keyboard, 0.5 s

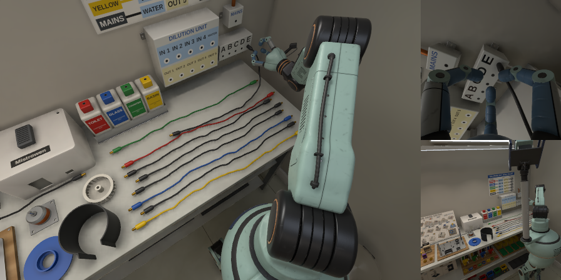R 212 543 817, -50 7 86, -1 100 -9, 27, tips 0 -22 133, 19 11 133, -19 11 133. Base. Head -32 58. Camera 695, 0 85 53, 100 0 0

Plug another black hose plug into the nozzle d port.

> d5 r3 s27 k13 e14 j24
